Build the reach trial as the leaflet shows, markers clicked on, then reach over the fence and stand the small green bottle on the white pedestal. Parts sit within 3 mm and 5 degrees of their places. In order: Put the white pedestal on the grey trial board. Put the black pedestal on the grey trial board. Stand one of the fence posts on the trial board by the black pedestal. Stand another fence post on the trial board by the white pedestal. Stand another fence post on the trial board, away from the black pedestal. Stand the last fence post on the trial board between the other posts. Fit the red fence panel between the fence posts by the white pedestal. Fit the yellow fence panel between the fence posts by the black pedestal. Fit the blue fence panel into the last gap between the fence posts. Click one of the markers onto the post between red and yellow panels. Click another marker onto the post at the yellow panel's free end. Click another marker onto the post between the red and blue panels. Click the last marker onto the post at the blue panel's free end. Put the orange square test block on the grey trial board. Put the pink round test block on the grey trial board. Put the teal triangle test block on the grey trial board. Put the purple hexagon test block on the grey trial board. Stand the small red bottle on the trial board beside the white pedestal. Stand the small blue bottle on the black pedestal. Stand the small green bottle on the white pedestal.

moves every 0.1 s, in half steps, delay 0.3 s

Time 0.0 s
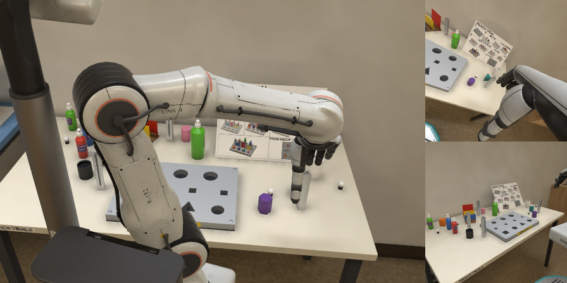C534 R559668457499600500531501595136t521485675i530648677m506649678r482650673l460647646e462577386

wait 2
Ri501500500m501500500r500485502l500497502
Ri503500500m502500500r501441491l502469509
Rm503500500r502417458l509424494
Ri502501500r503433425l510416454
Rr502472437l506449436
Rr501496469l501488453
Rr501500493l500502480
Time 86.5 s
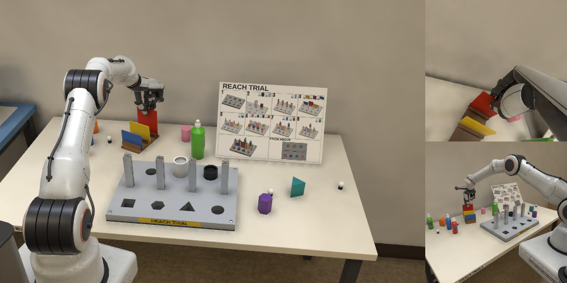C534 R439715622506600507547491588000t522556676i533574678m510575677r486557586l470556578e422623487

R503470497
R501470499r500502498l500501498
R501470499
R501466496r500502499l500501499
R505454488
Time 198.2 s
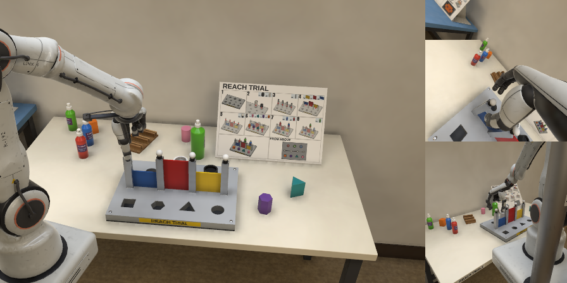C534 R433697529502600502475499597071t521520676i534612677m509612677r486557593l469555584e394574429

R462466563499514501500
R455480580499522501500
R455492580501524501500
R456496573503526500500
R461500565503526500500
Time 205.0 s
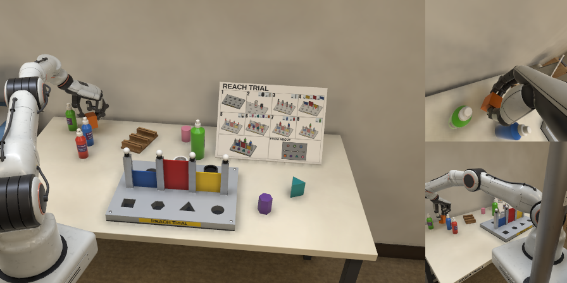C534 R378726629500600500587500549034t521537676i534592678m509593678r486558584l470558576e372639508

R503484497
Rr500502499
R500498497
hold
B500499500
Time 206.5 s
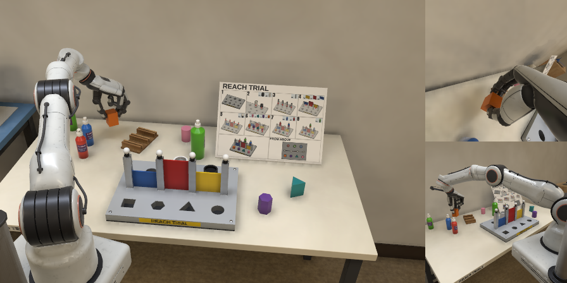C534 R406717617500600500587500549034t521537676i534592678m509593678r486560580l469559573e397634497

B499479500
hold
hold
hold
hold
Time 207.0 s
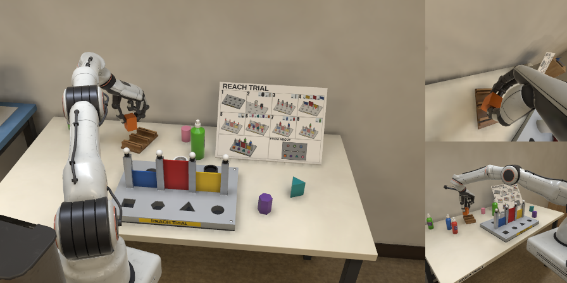C534 R423717610499600500587501549034t521537676i534592678m509593678r486560580l469559573e418635488

hold
hold
hold
R503486481
R506472460
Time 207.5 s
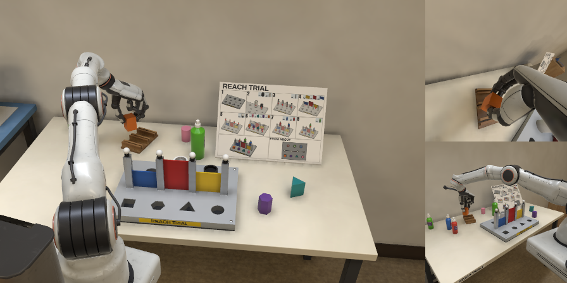C534 R423717610500600500587500549034t521537676i534592678m509593678r486560580l469559573e418635488

R509452436500504500500
R511444419500508500500
R511438410500510500500t505535489i497481494r500501499
R510438407497512500500
R513438407497514500500
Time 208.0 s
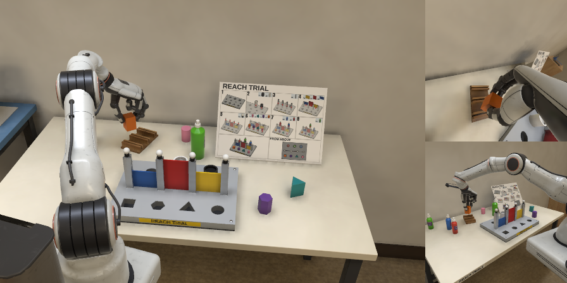C534 R424710600500600501588500548034t521537676i534592678m509593678r486560580l469559573e418621483

R515438409497516500500
R513436407497516500500
R513438407496516499500
R513438407496514499500
R512438409496514499500
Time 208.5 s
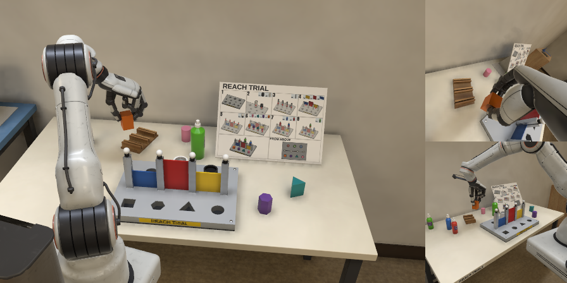C534 R427694576499600503593500537034t522537677i534592678m509592678r486561580l469559573e421597464

R512440406497516500500
R513444404496516502500
R514452403494516500500
R513460399496516499500
R513476396497514500500
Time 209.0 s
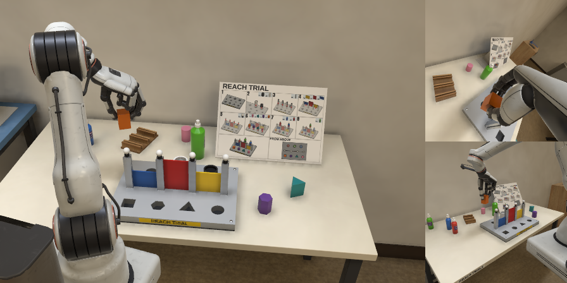C534 R430678551499600503597500524034t522537677i534592678m509592678r486561580l469559573e425583443

R514496394497516500500
R513528402496516499500
R511554413496514499500
R510578431496516502500
R507590450497516500500
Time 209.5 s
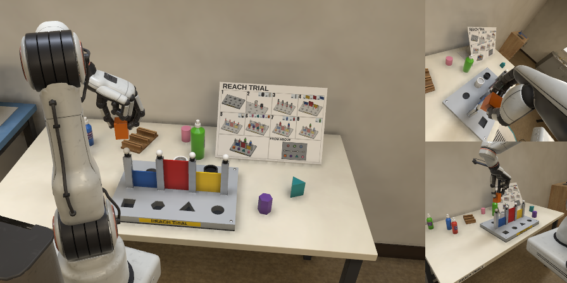C534 R433672524500600503599500510034t522537677i534592678m509592678r486561580l469559573e430575422

R505602464497516500500
R503602476497514500500
R503604484497512500500
R502598489500508500500
R502584491501506501500
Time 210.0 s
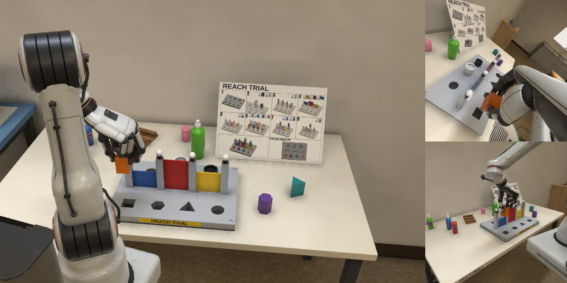C534 R435696509500600502600500496034t522537677i534592678m509592678r486561580l469559573e430575420

R501564496
R503546497
R501532499
R501520499
R501512499500500500500
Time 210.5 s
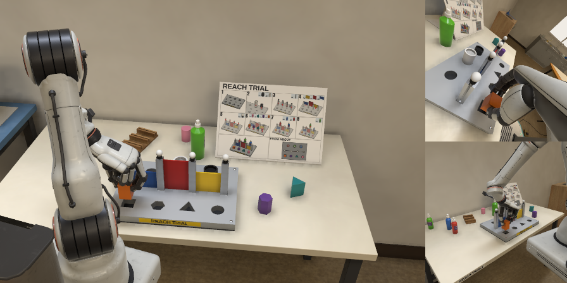C534 R435720507500600501600500490034t522537677i534592678m509592678r486561580l469559573e424580437

hold
R501500499
hold
hold
hold
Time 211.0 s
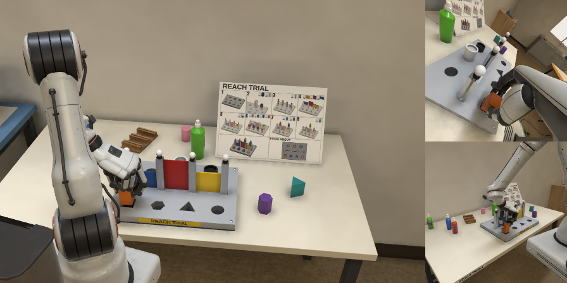C534 R435724507500600501599500490034t522537677i534592678m509592678r486561580l469559573e423581440

R503500497
R504504496499500501500
R504508496t503536488
R504510498
R503510500
R501510499
R501510499
R501510499
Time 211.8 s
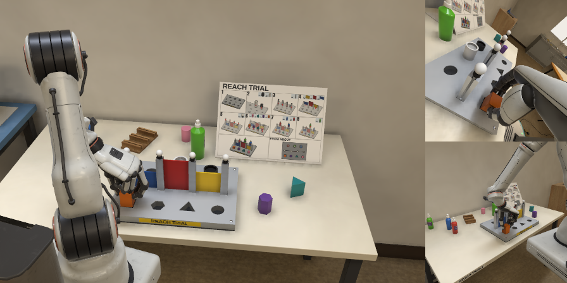C534 R435726507500600501599500490034t521537676i534592678m509592678r486561580l469559573e423582441

R501508499
R500508497
R500510497
R501510499
R501510499
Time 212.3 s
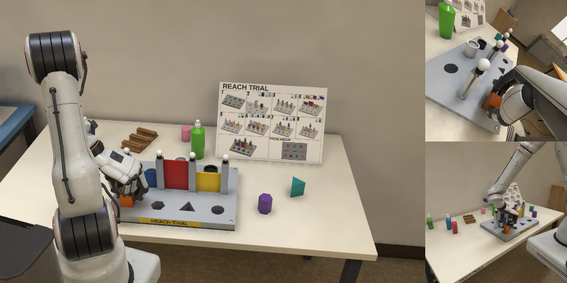C534 R435729507500600501599500490034t521537676i534592678m509592678r486561580l469559573e423583443

R501510499
R501506499500500500500
hold
hold
R501498499
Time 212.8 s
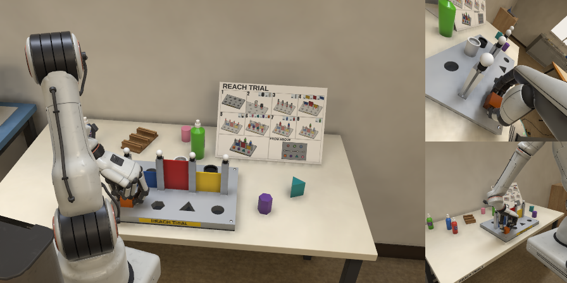C534 R435732507500600501599500490034t521537676i534592678m509592678r486561580l469559573e422584446

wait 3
R501500499t502522495i498488497m500491497
Rt500504499i500498499m500498499
Rt500499500i500501500m500501500
R501502499t500499500i500502500m500501500
Rt500499500i500502500m500502500
Rt500498500i500502500m500502500
